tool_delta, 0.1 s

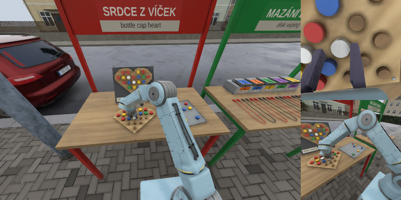R -115 609 555, 24 94 26, 77 -1 -64, 41. Base. Camera 658, 0 62 79, 100 0 0

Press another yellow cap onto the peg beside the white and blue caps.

R522522489500500500500 B500500500
